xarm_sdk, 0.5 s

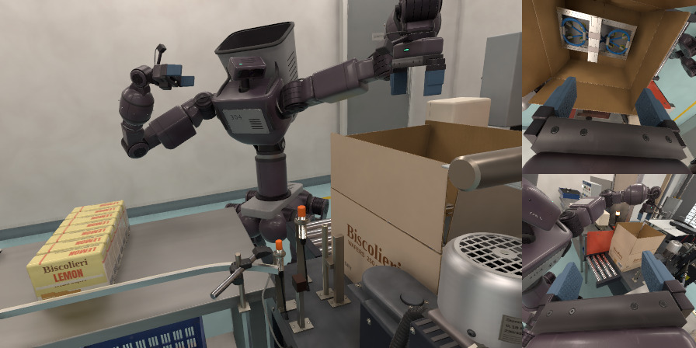R 494 -80 476, -28 96 -8, 89 29 35, 94. L 584 686 389, -1 1 -100, -71 -71 0, 94. Camera 1385 734 433, -82 -49 -29, -49 87 -8
right.set_servo_cartesian([494.5, -80.0, 476.3, 102.0, -68.8, -174.7])
right.set_gripper_position(850)
left.set_servo_cartesian([583.8, 686.3, 389.2, -180.0, 0.4, -45.1])
left.set_gripper_position(849)

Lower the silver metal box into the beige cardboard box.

finish()
